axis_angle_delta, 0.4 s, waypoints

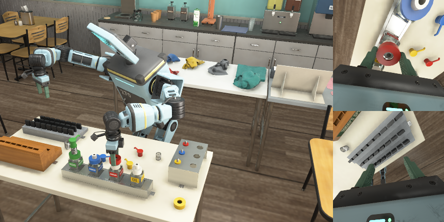R 531 -302 252, 0 0 -100, 1 -100 0, 75. L 559 390 162, -1 0 -100, -77 -64 0, 55. Base. Camera 1230 1304 1049, -65 -58 -49, -68 74 3

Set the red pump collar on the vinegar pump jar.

right position: 0.0 0.0 0.0
left position: -0.1 0.0 -1.1; gripper: 5.2
base: 0.0 0.0 0.0
